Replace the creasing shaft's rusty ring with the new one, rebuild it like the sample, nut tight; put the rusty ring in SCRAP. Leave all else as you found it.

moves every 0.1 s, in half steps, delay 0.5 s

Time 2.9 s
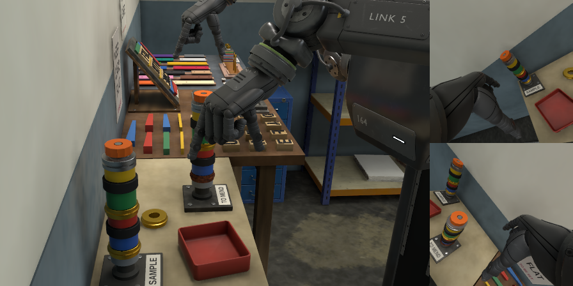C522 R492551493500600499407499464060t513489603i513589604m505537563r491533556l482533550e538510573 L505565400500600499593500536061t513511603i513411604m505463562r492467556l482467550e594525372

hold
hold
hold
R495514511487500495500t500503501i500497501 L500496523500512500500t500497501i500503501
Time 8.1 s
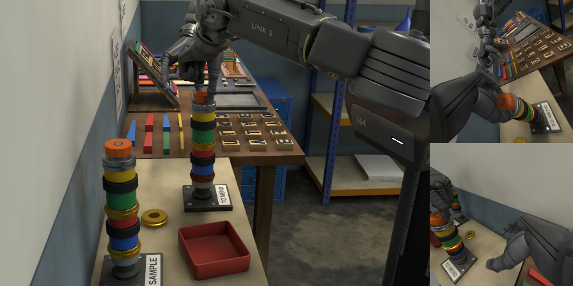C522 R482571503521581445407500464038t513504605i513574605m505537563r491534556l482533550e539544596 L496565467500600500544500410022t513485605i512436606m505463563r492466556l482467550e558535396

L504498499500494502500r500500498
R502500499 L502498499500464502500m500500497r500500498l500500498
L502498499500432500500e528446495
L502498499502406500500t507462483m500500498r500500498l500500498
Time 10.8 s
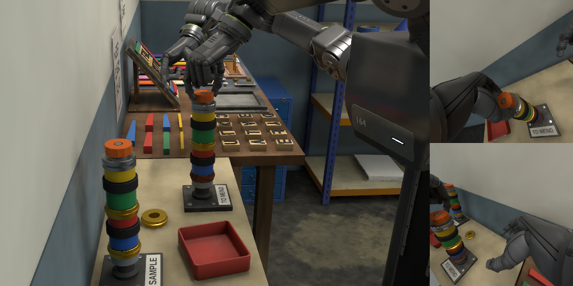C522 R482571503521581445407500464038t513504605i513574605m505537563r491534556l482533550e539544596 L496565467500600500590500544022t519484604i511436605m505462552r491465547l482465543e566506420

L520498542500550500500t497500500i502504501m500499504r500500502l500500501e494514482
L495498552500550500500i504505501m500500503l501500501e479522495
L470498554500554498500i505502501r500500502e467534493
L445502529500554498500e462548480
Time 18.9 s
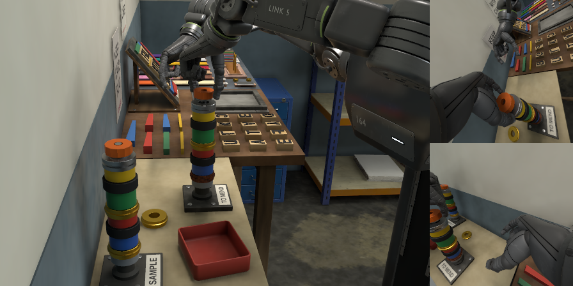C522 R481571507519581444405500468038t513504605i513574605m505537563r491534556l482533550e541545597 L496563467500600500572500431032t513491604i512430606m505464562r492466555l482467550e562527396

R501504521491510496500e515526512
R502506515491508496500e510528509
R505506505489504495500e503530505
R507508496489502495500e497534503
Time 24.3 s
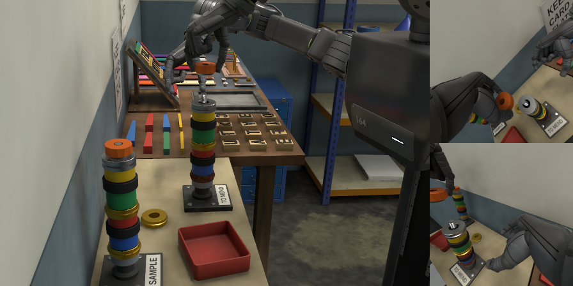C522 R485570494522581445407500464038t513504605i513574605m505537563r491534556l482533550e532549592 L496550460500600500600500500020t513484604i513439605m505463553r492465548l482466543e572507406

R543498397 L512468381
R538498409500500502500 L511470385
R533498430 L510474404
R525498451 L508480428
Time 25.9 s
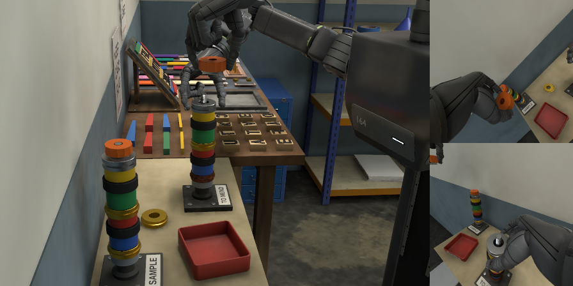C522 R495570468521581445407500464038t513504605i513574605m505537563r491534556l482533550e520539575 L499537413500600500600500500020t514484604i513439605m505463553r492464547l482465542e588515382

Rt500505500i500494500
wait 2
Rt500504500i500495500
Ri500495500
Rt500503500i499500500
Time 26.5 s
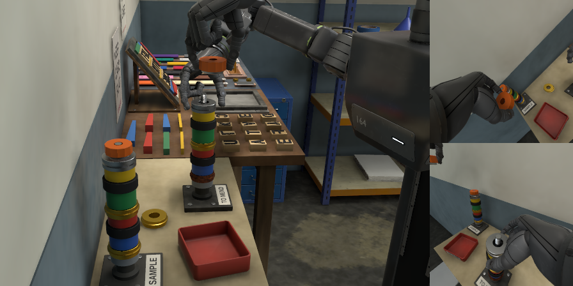C522 R495570468521581445407500464038t513504605i513574605m505537563r491534556l482533550e520539575 L499537413500600500600500500020t514484604i513439605m505463553r492464547l482465542e588515382

Rt500504500
Rt500504500
Rt500504500
Ri501494500m500500499 L502498500
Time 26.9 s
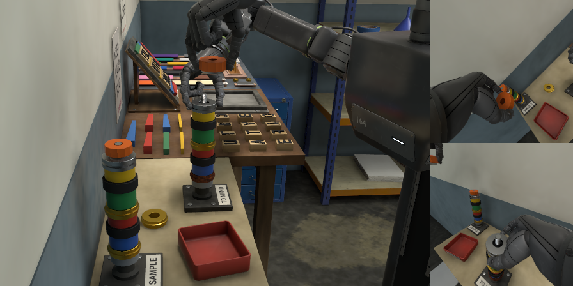C522 R495570468521581445407500464031t513509605i513569605m505537563r491534556l482533550e520539575 L499537413500600500600500500020t514484604i513439605m505463553r492464547l482465542e588515382

Rt501511498i502485498m500500497r500500498l500500498 Lt500478494
Rt501519496i502478496
R502486500t501521496i502479496m500500497r500500497
R502462500t501522495i502478495m500500497l501500498 L504498501
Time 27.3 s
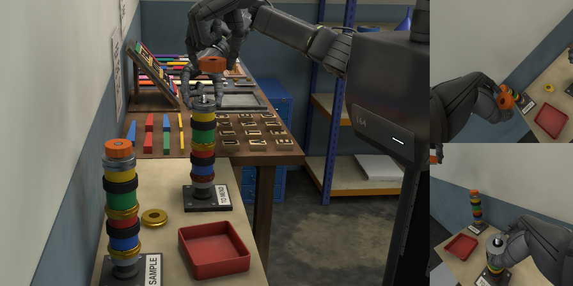C522 R495570468521581445407500464028t513512605i512569605m505537563r491534556l482533550e520539575 L499537413500600500600500500020t514484604i513439605m505463553r492464547l482465542e588515382

R501436502t502522495r500500498
R502418507m500500497r500500498l501500498
R499426520r500500498l500500498e514478508
R491454541e522496528
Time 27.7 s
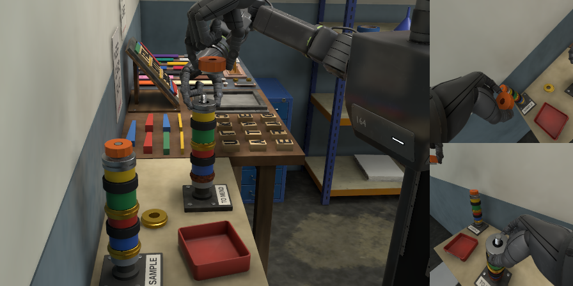C522 R495570468521581445407500464025t513513604i513567605m505537560r492534554l482533549e520539575 L499537413500600500600500500020t513484604i513439605m505463553r492464547l482465542e588515382

R483492568m500500498r500500498l500500498
R477522591
R476548601
R476566599t503522495m500501498r500501498l500501499
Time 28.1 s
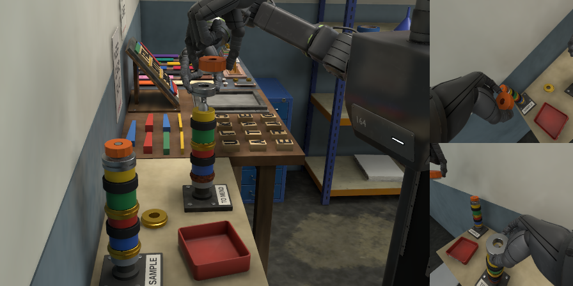C522 R495560469521581445407500464025t512514604i513566605m505537557r492534552l483533547e521537575 L499537413500600500600500500020t513484604i513439605m505463553r492464547l482465542e588515382

R481584582
R488600555
R494614530
R501622513
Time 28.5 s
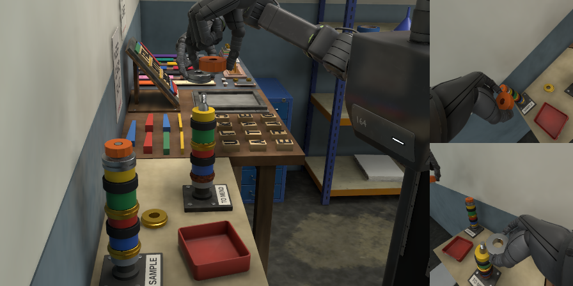C522 R492559480521581445407500464025t512514604i513566605m505537555r492534550l482533545e525539582 L499537413500600500600500500020t513484604i513439605m505463553r492464547l482465542e588515382

R503624505r500501499l500501499e503528505
R504624501e496522499
R504624501e491522496
R504624501e486522490
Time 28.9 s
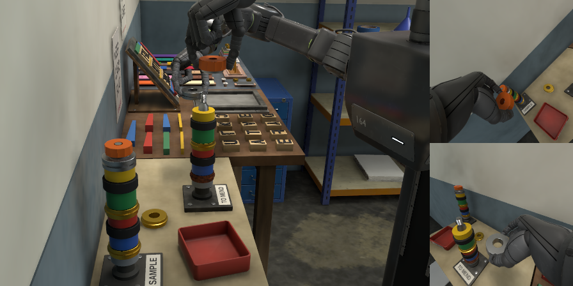C522 R489574493521581445407500464026t512514605i513566605m505538553r492535548l482534544e533550593 L499537413500600499600500500020t513484604i513439605m505463553r492464547l482465542e588515382

R504610501
R504588499
R504560499 Lt502478494
hold
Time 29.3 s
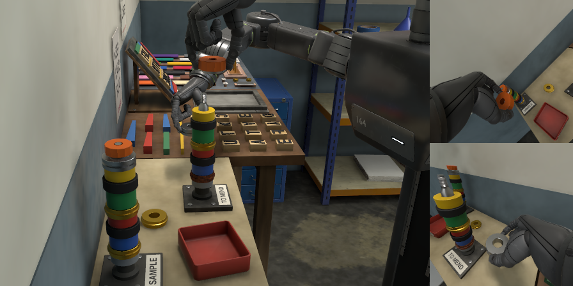C522 R488595494521581445407500464026t512514605i513566605m505538553r492535547l482535543e534555594 L499537413500600499600500500020t513484604i513439605m505463553r492464547l482465542e588515382

R502510500
hold
hold
R504506501
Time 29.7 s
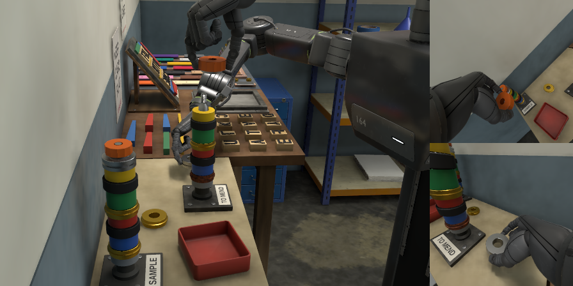C522 R488613494521581445407500464026t513514605i513566605m505538553r492536547l482535543e532559593 L499537413500600499600500500020t513484604i513439605m505463553r492464547l482465542e588515382

R504512501
R504518501
R504516501
R504512501
hold
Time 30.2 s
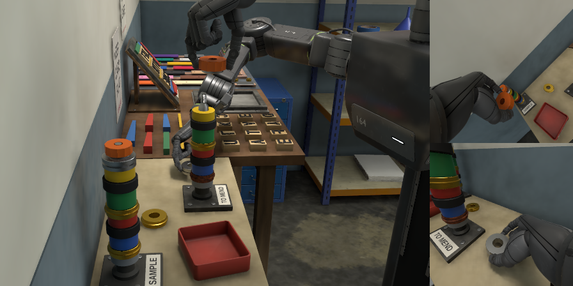C522 R488616494521581445407500464026t513514605i513566605m505538553r492536547l482535543e531560592 L499537413500600499600500500020t513484604i513439605m505463553r492464547l482465542e588515382

hold
hold
R502500499t502517497i501484498
Rt501506500i501494500
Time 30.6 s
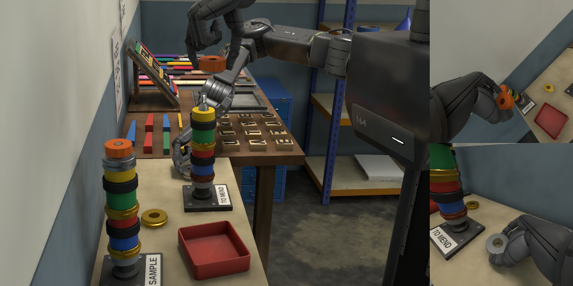C522 R489619494521581445407500464026t513514605i513566605m505538553r492536547l482535543e531561592 L499537413500600499600500500020t513484604i513439605m505463553r492464547l482465542e588515382

Rt500499500i500501500
R502494500t500499500
R502474499t500498500i500502500
R503448495t500498500i500502500
R504418483t500493500i500505500m500500501r500500501l500500501
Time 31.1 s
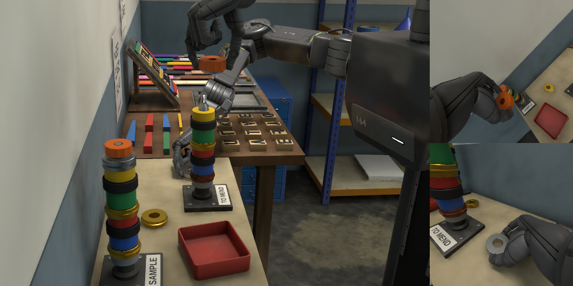C522 R489620494521581445407500464026t513514605i512567605m505538553r492536547l482535543e531561592 L499537413500600499600500500020t513484604i513439605m505463553r492464547l482465542e588515382

R507400471m500499504r500499504
R508386463t500496500i500502500m500500505r500499503l500498504e486462484
R509382459m500500505r500499506l500499503
R509380457m500500505l501498505
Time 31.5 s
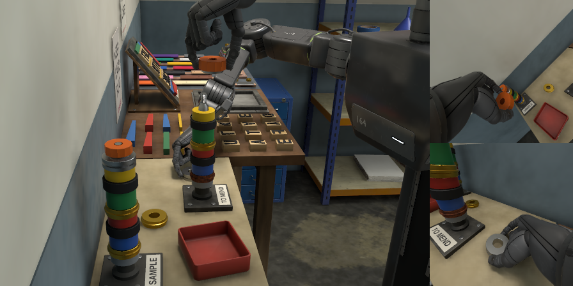C522 R489619494521581445407500464029t512511605i512569605m505538553r492536547l482535543e531561592 L499537413500600499600500500020t513484604i513439605m505463553r492464547l482465542e588515382

R510382455m500499504
R514388446m500499503r500500502l501499503
R518398437
R524426430e464450447
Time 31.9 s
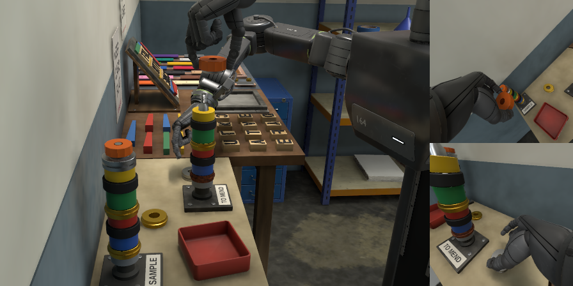C522 R489604490521581445407500464037t512506605i512573605m505537556r492535550l482535544e531557592 L499537413500600499600500500020t513484604i513439605m505463553r492464547l482465542e588515382

R527454428e465456443
R524478440 Lt503478494
R520492456
R513498474
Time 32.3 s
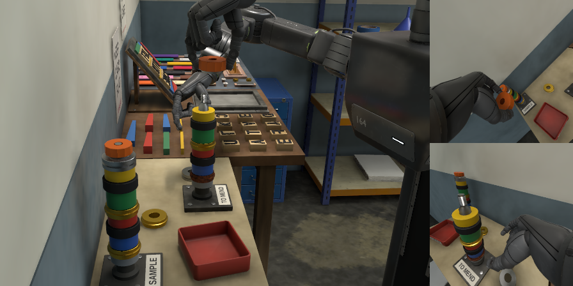C522 R490584483521581446407500464036t512506605i512573605m505537561r492534554l482533549e527550587 L499537413500600499600500500020t513484604i513439605m505463553r492464547l482465542e588515382

hold
hold
hold
Rt500501500i500497500
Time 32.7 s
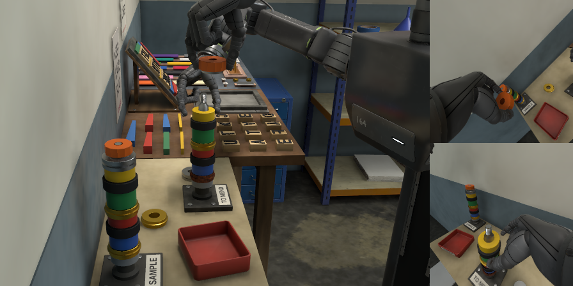C522 R494574471521581446407500464036t512506605i512573605m505536562r492534555l482532550e521542578 L499537413500600499600500500020t514484604i513439605m505463553r492464547l482465542e588515382

Rt500503500i500495500
Ri500495500
Rt500503500i500495500
Rt500503500i500495500
Rt500503500i500495500 Lt500478494
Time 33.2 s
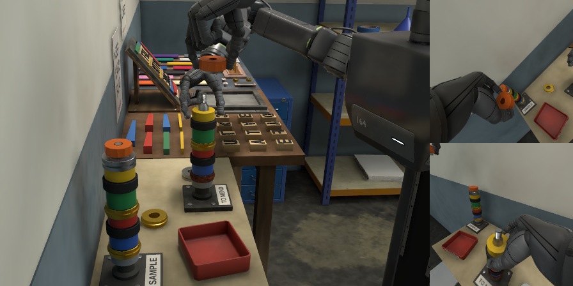C522 R495574468521581445407500464036t512506605i512573605m505536562r492534555l482532550e519541575 L499537413500600499600500500020t515484604i513439605m505463553r492464547l482465542e588515382

Rt500504500i501500500
Rt500504500
R504498499t500504500i500501500
Rt500505500
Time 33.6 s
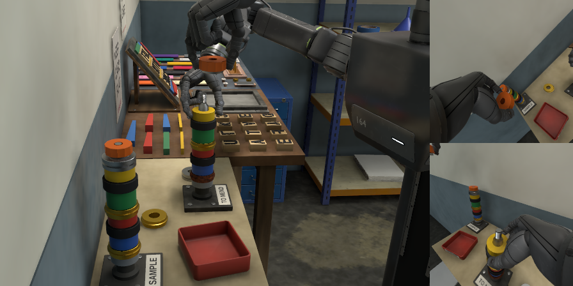C522 R495574468521581445407500464030t513508605i512567605m505536562r492534555l482532550e519541576 L499537413500600500600500500020t515484604i513439605m505463553r492464547l482465542e588515382

hold
Rt500501500i500498500
Rt500508499i501490499m500500499r500500499
Rt501516497i502482497m500500497r500500497l500500498
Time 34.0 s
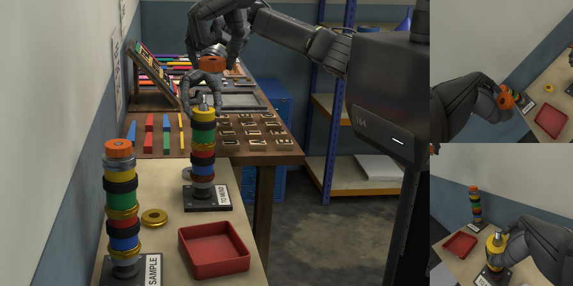C522 R495574468521581445407500464026t513513605i513567605m505536562r492534555l482532550e519541576 L499537413500600500600500500020t514484604i513439605m505463553r492464547l482465542e588515382

R502494500t502521494i503478495
R502474500m500500497l501500498
R502448500t502522494i502478495m500500497r500500498l501500498
R502418500r500500498
R501400502m500500497r500500498l500500498
R501408511r500500498l500500498
R498434524e515482512
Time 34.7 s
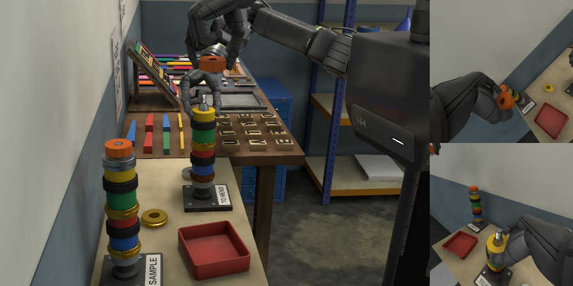C522 R495574468521581445407500464022t512516605i513565605m505536560r492534553l482532548e519541575 L499537413500600500600500500020t514484604i513439605m505463553r492464547l482465542e588515382

R490482545m500500498r499500498l500501498e521506532
R485524566
R480556584
R478572592m500501499r500501499l500501499
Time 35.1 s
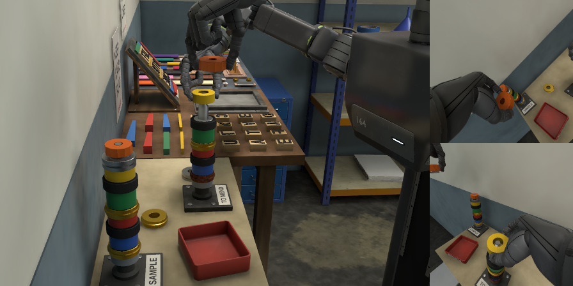C522 R495563468521581445407500464022t512516604i512565605m505536557r492534551l483532546e520537575 L499537413500600499600500500020t514484604i513439605m505463553r492464547l482465542e588515382

R479582588
R481592580
R487604559
R492616537r500501499l500501500
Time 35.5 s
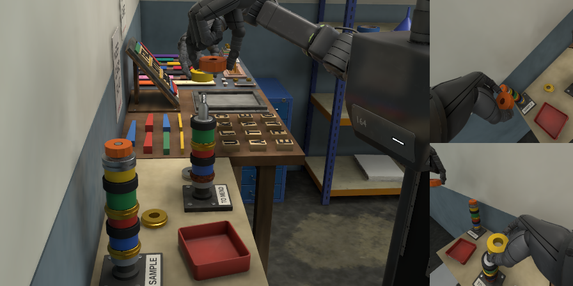C522 R494557474521581445407500464022t512516604i512565605m505536554r492534549l482533544e524537579 L499537413500600500600500500020t514484604i513439605m505463553r492464547l482465542e588515382

R497624518
R502626507
R503624503e495522497
R504620501e488516491
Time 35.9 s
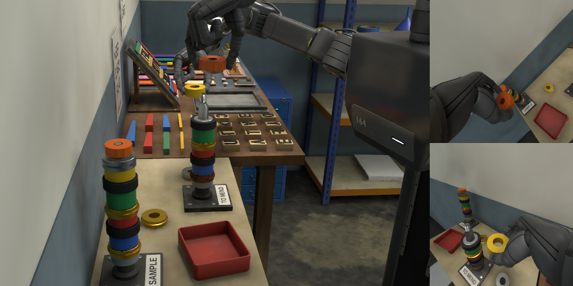C522 R490571489521581445407500464022t512516604i512565605m505537553r492535548l482534543e531548591 L499537413500600500600500500020t514484604i513439605m505463553r492464547l482465542e588515382

R504600501
R504578501
R504546499
hold
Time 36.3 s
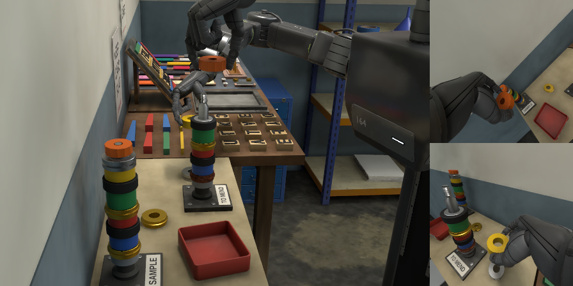C522 R488591494521581445407500464022t512516604i512565605m505537553r492536547l482535543e534556594 L499537413500600500600500500020t514484604i513439605m505463553r492464547l482465542e588515382

hold
hold
hold
hold
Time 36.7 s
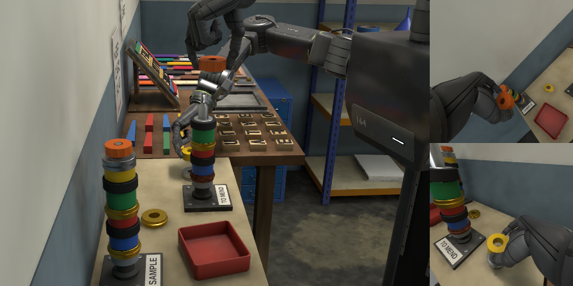C522 R488609494521581445407500464022t512516604i512565605m505537553r492536547l482535543e532558593 L499537413500600499600500500020t514484604i513439605m505463553r492464547l482465542e588515382

R502504500
R502512500
R502518500
R502518500
R504514501
hold
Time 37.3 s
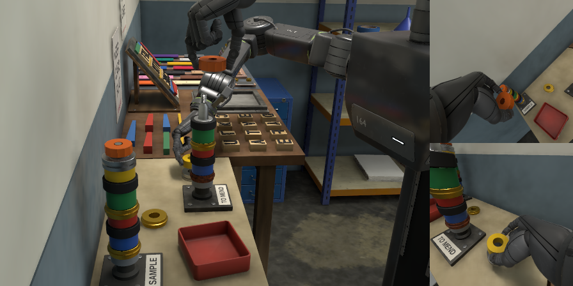C522 R489612494521581445407500464022t512516604i512565605m505537553r492536547l482535543e532559593 L499537413500600499600500500020t514484604i513439605m505463553r492464547l482465542e588515382

hold
R502498500 Lt500478494
hold
hold
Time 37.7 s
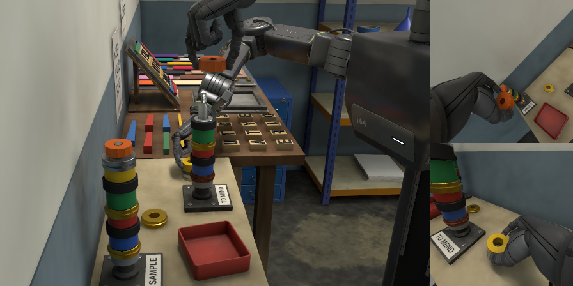C522 R489615494521581445407500464022t512516604i512565605m505537553r492536547l482535543e531560592 L499537413500600499600500500020t514484604i513439605m505463553r492464547l482465542e588515382

R502500500t500511498i501489498
Rt500499500i500499500
Ri500501500
R502494499t500499500i500502500
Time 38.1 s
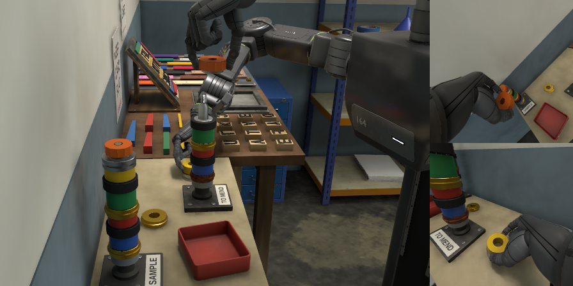C522 R489616494521581445407500464022t512516604i512565605m505537553r492536547l482535543e531560592 L499537413500600499600500500020t514483604i513439605m505463553r492464547l482465542e588515382

R503472497t500499500i500502500
R504444493t500498500i500502500
R505416479t501491500i501508500m500499503r500500502l500499502
R508396463t501489500i501509500m500500505r500499503l500498503
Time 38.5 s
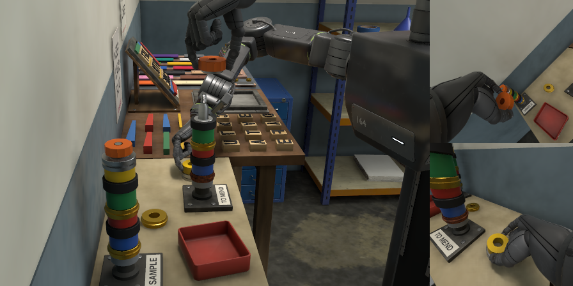C522 R489616494521581445407500464024t512515604i512565605m505537553r492536547l482535543e531560592 L499537413500600499600500500020t513483604i513439605m505463553r492464547l482465542e588515382

R509384449i501507500m500500505r500498504l501498505
R511380443m500500505r500500504l500500503
R515384436498500500500m500500504r500500503l500500503e465450460
R520394431m500500504r500500503e462444449
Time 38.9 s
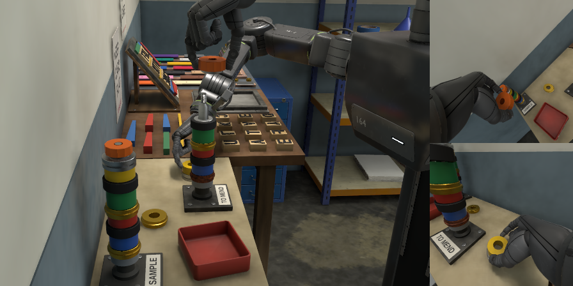C522 R489612494521581445407500464027t512513604i512568605m505537553r492536547l482535543e532559593 L499537413500600499600500500020t513483604i513439605m505463553r492464547l482465542e588515382

R526420424m500500502l501499502
R528448423
R526476432r500500502
R521490450
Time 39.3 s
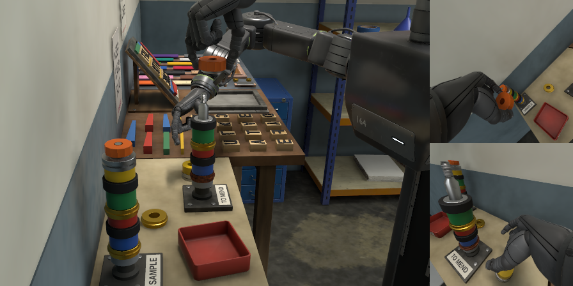C522 R489594487521581445407500464041t513503604i513576605m505537559r492534551l482533547e529554590 L499537413500600499600500500020t513483604i513439605m505463553r492464547l482465542e588515382

R513496472 Lt502479494
R507498487
hold
hold
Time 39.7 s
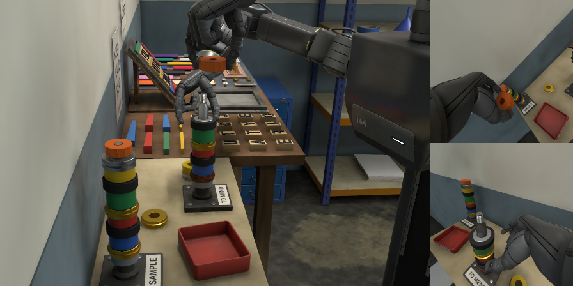C522 R493580474521581445407500464042t513502604i513576605m505537562r492534554l482533549e522546581 L499537413500600499600500500020t513483604i513439605m505463553r492464547l482465542e588515382

hold
Rt500503500i500497500
Rt500505500i500495500
Ri500495500
